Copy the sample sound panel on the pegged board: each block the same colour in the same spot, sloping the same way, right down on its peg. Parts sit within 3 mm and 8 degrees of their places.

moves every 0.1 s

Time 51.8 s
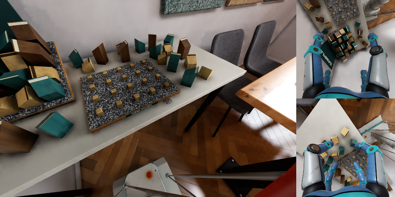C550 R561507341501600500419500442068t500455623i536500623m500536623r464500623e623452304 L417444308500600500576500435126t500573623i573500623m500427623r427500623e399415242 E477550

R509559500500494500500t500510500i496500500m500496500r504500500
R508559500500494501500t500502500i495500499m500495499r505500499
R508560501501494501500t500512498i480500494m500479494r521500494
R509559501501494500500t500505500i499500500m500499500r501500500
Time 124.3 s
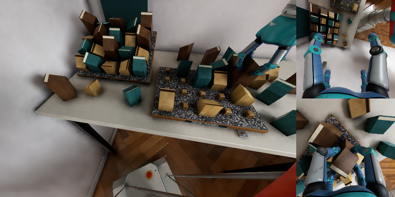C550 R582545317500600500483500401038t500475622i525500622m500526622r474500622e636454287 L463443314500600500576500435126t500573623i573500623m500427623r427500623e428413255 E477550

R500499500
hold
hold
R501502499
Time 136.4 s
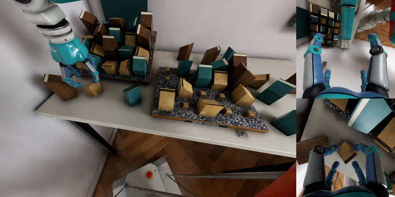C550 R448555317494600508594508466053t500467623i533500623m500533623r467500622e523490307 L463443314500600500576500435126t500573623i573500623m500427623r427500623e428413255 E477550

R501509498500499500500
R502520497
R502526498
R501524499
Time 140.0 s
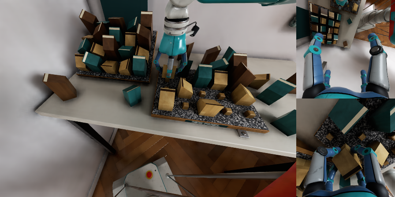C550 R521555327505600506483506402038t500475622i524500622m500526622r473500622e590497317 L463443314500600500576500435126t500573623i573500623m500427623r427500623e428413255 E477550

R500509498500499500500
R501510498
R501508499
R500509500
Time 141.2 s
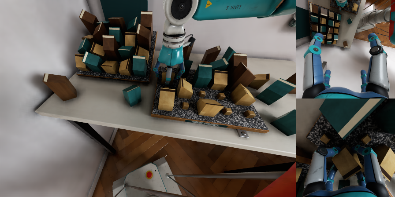C550 R521563327505600506484506402038t500475622i525500622m500526622r473500622e590501316 L463443314500600500576500435126t500573623i573500623m500427623r427500623e428413255 E477550

Rt500499500i501500500m500501500r499500500
R500498499t500498500i502500500m500502500r497500500
R500489499t500497500i503500500m500503500r497500500
R500477499t500497500i503500500m500503500r497500500
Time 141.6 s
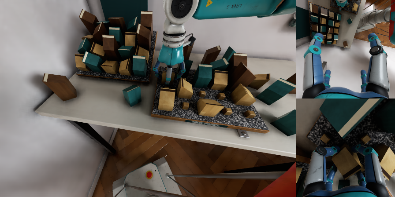C550 R521561327505600506484506401044t500472623i528500623m500529623r470500622e590500316 L463443314500600500576500435126t500573623i573500623m500427623r427500623e428413255 E477550

R496461499500497500500t500497500m500503500
R491451497501493499500i504500500
R476455495502484498500t500498500m500502500r499500500
R462468492502475497500i503500500r499500500
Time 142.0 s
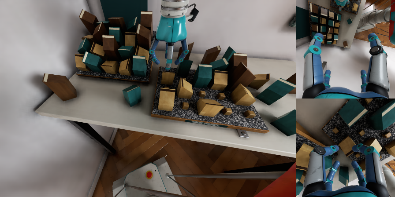C550 R516544326505600508496508400049t500469623i531500623m500531623r468500623e585492321 L463443314500600500576500435126t500573623i573500623m500427623r427500623e428413255 E477550

R451483491503467496500m500502500
R445493490504462497500t500499500r499500500
R442498489504461498500
R442499489505461498500
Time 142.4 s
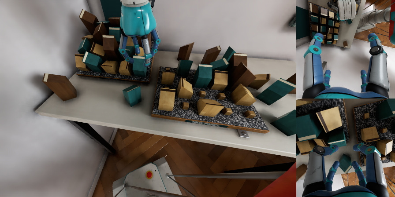C550 R493540323503599515547512413052t500467623i533500623m500533623r468500623e563488323 L463443314500600500576500435126t500573623i573500623m500427623r427500623e428413255 E477550

R442499489506460499500
R443498489506461500500
R444498489505461501500
R444499490505461502500
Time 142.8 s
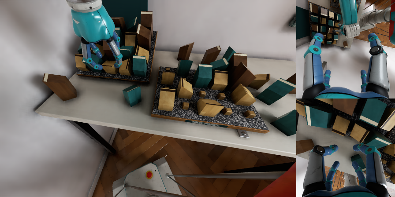C550 R468540318493597522587517454053t500467623i533500623m500533623r467500623e543484320 L463443314500600500576500435126t500573623i573500623m500427623r427500623e428413255 E477550

R443499490505460502500
R443498490504460503500
R444498490504461504500
R446499490504462504500
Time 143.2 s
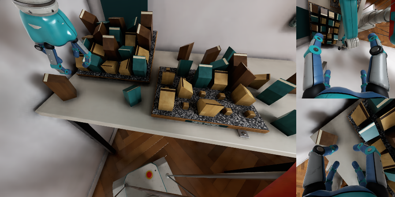C550 R443540314477595519597521512053t500467623i533500623m500533623r467500623e527481313 L463443314500600500576500435126t500573623i573500623m500427623r427500623e428413255 E477550

R456499492502469504500
R467499494501477503500
R481503497501486502500
R492507498501494502500
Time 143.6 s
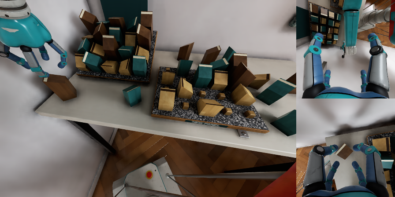C550 R428541312468594511586524545053t500467623i533500623m500533623r467500623e517481305 L463443314500600500576500435126t500573623i573500623m500427623r427500623e428413255 E477550

R499506499500498501500
R500502499
R500500500
R501500499
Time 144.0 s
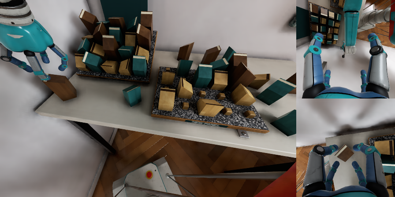C550 R427543312467594511585525547053t500467623i533500623m500533623r467500623e517482305 L463443314500600500576500435126t500573623i573500623m500427623r427500623e428413255 E477550

hold
hold
hold
R501510498
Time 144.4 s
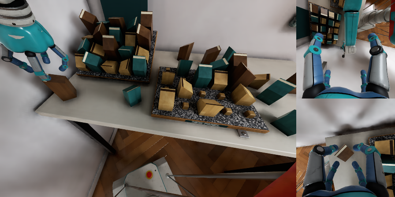C550 R427543312467594511585525547053t500467623i533500623m500533623r467500623e517483305 L463443314500600500576500435126t500573623i573500623m500427623r427500623e428413255 E477550

R502521497500499500500
R502527497
R501525499
R501516500
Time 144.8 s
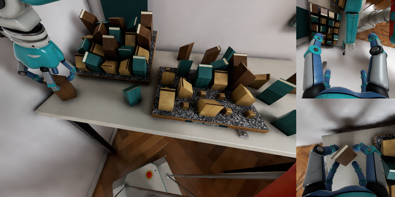C550 R428554311467594510584525548053t500467623i533500623m500533623r467500623e517488302 L463443314500600500576500435126t500573623i573500623m500427623r427500623e428413255 E477550

R500505499
hold
hold
Rt500503500i496500500m500497500r503500500
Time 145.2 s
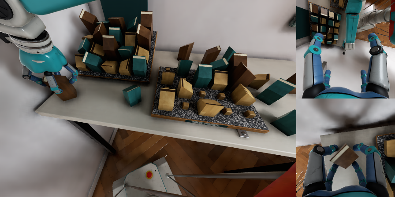C550 R428556311466594510584525548053t500467623i533500623m500533623r467500623e516489302 L463443314500600500576500435126t500573623i573500623m500427623r427500623e428413255 E477550

R500499500t500504500i495500500m500496500r504500500
R500500500
Rt500504500i495500500m500496500r504500500
R501499499t500504500i495500500m500496500r504500500
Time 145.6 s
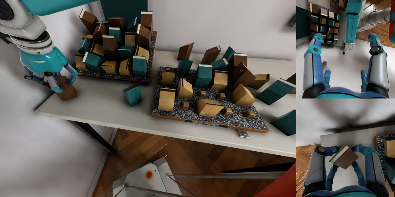C550 R428556311466594510584525548045t500471623i529500623m500530623r471500623e516489302 L463443314500600500576500435126t500573623i573500623m500427623r427500623e428413255 E477550

Rt500501500i501500500
Ri498500499m500499500r501500500
R502496500t500512496i481500493m500483494r517500494
R509485501500498500500t500524489i466500481m500469483r531500483
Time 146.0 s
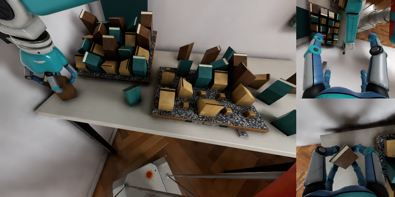C550 R428556311467594510584525548042t500472623i528500623m500528623r472500623e517489302 L463443314500600500576500435126t500573623i573500623m500427623r427500623e428413255 E477550

R519472503500496500500t500530483i459500472m500460473r540500473
R536458507500493499500t500528484i461500474m500462475r539500474
R550448510500490499500t500526486i464500477m500464478r536500477
R561444512500487499500t500525486m500465478
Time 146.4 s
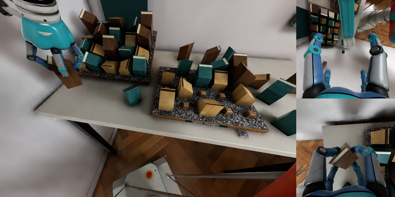C550 R442540314466594507579524556038t500474622i526500622m500526622r474500622e532481316 L463443314500600500576500435126t500573623i573500623m500427623r427500623e428413255 E477550

R566448513500486498500i464500478e563478530
R567464513500486498500e564486521
R567482513499486498500e564491514
R567494513499486498500
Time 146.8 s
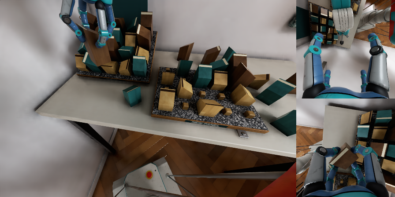C550 R470525320467594501567523571038t500474622i526500622m500526622r474500622e560474326 L463443314500600500576500435126t500573623i573500623m500427623r427500623e428413255 E477550

R566497513500485498500
R567498513500485498500
R567498513500486498500
R566499513500486498500
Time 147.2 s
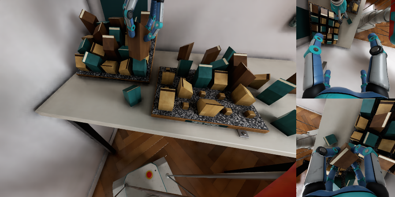C550 R499524326470595494551521583038t500474622i526500622m500526622r474500622e587471325 L463443314500600500576500435126t500573623i573500623m500427623r427500623e428413255 E477550

R565499514500486498500
R566499514500486498500
R566498513500486498500
R566498513500486498500
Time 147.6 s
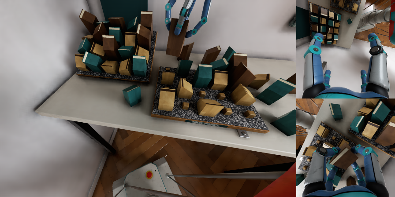C550 R527524332474596489533520592038t500474622i526500622m500526622r474500622e610467316 L463443314500600500576500435126t500573623i573500623m500427623r427500623e428413255 E477550

R564499513500486498500
R557505511501488499500
R544514509501490499500
R527529506500494499500e508504493
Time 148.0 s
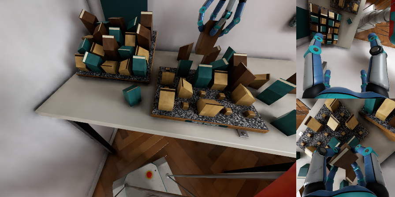C550 R551527337477596485517519597038t500474622i526500622m500526622r474500622e623463306 L463443314500600500576500435126t500573623i573500623m500427623r427500623e428413255 E477550

R513541503500497499500
R504538500
R501526499
R499512499
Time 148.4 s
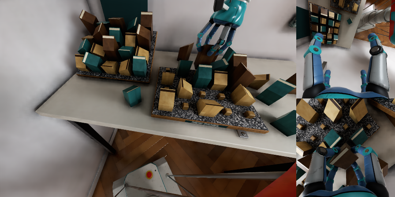C550 R555543337478596484515519597038t500474622i526500622m500526622r474500622e623469306 L463444314500600500576500435126t500573623i573500623m500427623r427500623e428413255 E477550

R500504499
hold
R500499500
hold
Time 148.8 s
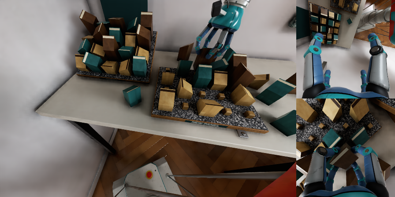C550 R555544337478596484515519597038t500474622i526500622m500526622r474500622e623470306 L463443314500600500576500435126t500573623i573500623m500427623r427500623e428413255 E477550

hold
R500502499
R500507500
R500509500
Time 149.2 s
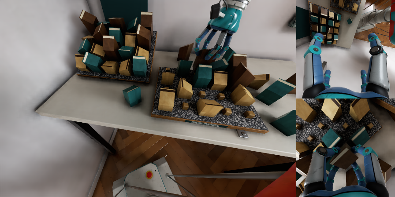C550 R554546337478596485515519597038t500474622i526500622m500526622r474500622e622471306 L463443314500600500576500435126t500573623i573500623m500427623r427500623e428413255 E477550

R500508500
R500508499
R501510499
R500508499
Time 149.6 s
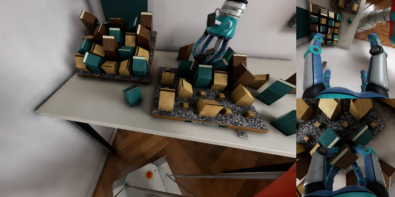C550 R554550337478596484515519597038t500475622i526500622m500526622r474500622e621473307 L463443314500600500576500435126t500573623i573500623m500427623r427500623e428413255 E477550

R500505500500500500500m499464477r537500476
hold
hold
hold
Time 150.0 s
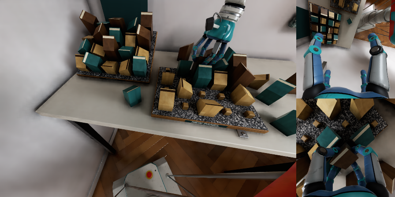C550 R554552338478596484515519597038t500475622i526500622m500526622r474500622e621474307 L463443314500600500576500435126t500573623i573500623m500427623r427500623e428413255 E477550

Rt500520491i471500486m500471485r529500484
Rt500507497i489500496m500489496r511500496
R500498499t500499500i501500500m500501500r499500500
R500495499t500498500i502500500m500502500r498500500
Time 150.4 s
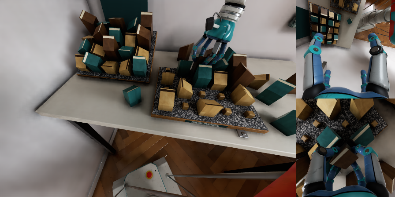C550 R554552338478596484515519597041t500473622i527500622m500527622r473500622e621474307 L463443314500600500576500435126t500573623i573500623m500427623r427500623e428413255 E477550

R500485499t500497500i503500500m500503500r497500500
R500475500t500497500i502500500m500502500
R500470502500502500500i502500500m500502500r498500500
R499473507501505499500t500499500
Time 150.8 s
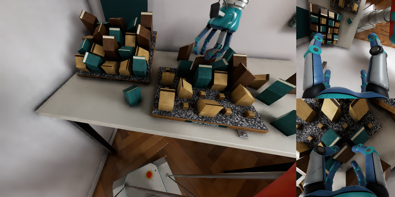C550 R554544338478596485516519597047t500470622i530500623m500530622r470500623e622470306 L463443314500600500576500435126t500573623i573500623m500427623r427500623e428413255 E477550

R497483524503513496500t500499500i502500500m500502500r498500500
R495494542504521492500t500499500i503500500
R492499558504529489500t500498501m500502501r498500501
R491500564504533487500e455507530
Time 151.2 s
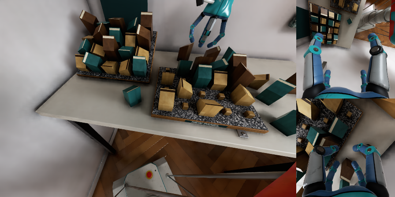C550 R552540355486599494544511589050t500469622i532500623m500532623r468500623e614471313 L463443314500600500576500435126t500573623i573500623m500427623r427500623e427413255 E477550

R492501559503530488500
R494504546502524490500t500499500
R497511528501515494500
R499516512501506497500
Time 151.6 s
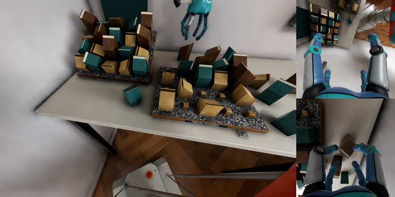C550 R550543375499600499573501568053t500467623i533500623m500533623r467500624e597474322 L463443314500600500576500435126t500573623i573500623m500427623r427500623e428413255 E477550

R500511503501502499500
R500504500
hold
hold
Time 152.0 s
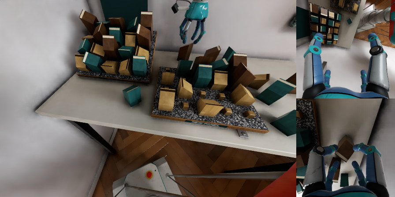C550 R550546376500600500574500567053t500467623i533500623m500533623r467500624e595476322 L463443314500600500576500435126t500573623i573500623m500427623r427500623e428413255 E477550

R501499499
hold
hold
R500499499
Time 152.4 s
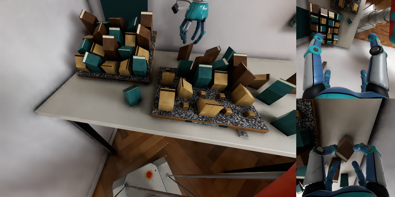C550 R550546376500600500574500567053t500467623i533500623m500533623r467500624e595476322 L463443314500600500576500435126t500573623i573500623m500427623r427500623e428413255 E477550

hold
hold
R499508500
R498517500500499500500
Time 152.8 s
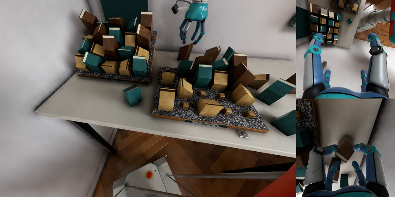C550 R550548376500600500574500567053t500467623i533500623m500533623r467500624e595477322 L463443314500600500576500435126t500573623i573500623m500427623r427500623e428413255 E477550

R499523500
R500521500
R501513499
hold
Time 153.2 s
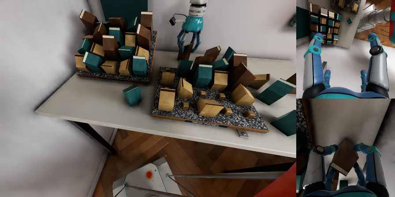C550 R549556376500600500574500568053t500467623i533500623m500533623r467500624e592481322 L463443314500600500576500435126t500573623i573500623m500427623r427500623e428413255 E477550

hold
hold
R500499500t500505501i496500501m500494500r506500500
Rt500505501
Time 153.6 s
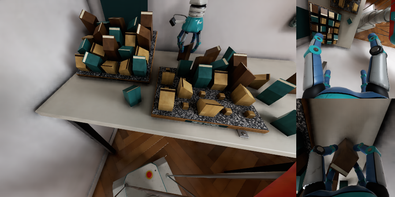C550 R549557376500600500574500568052t500467623i533500623m500532624r468500624e592481322 L463443314500600500576500435126t500573623i573500623m500427623r427500623e428413255 E477550

R500499499t500505500i496500500
R500499499t500505500i495500500m500495500r505500500
Rt500504498i495500498m500495498r505500498
Rt500513495i483500494m500483493r517500493
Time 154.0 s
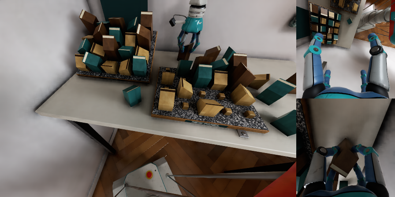C550 R549557376500600500574500568041t500473624i528500623m500527624r473500624e592481322 L463443314500600500576500435126t500573623i573500623m500427623r427500623e428413255 E477550

Rt500520491i473500487m500472486r528500486
R500495499500501500500t500520490i472500486m500471485r528500485
R498484496500506500500t500520490r528500485
R495469492500514500500t500519491i474500487m500473486r527500486
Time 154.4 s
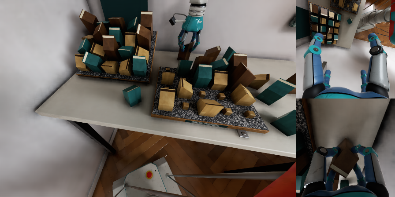C550 R549555376500600500576500565038t500474622i526500622m500526623r475500622e593480322 L463443314500600500576500435126t500573623i573500623m500427623r427500623e428413255 E477550

R491453487500525501500
R488442482500535501500
R486442479500541500500
R485451478500543500500
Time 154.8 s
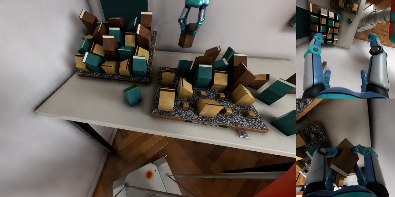C550 R544533369500600500597500524038t500475622i526500622m500526623r475500622e598470322 L463443314500600500576500435126t500573623i573500623m500427623r427500623e428413255 E477550

R485468478500544500500
R485486479499544500500
R485496479499544500500
R484498479500545501500
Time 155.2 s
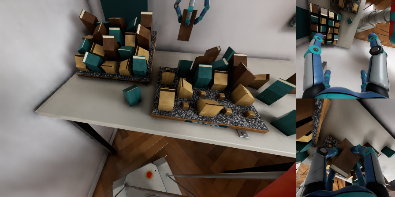C550 R537525361500600500592500461038t500475622i526500622m500526623r475500622e598466322 L463443314500600500576500435126t500573623i573500623m500427623r427500623e428413255 E477550

R485498478500545501500
R485499478500544500500
R485499479500543500500
R484499479500543500500
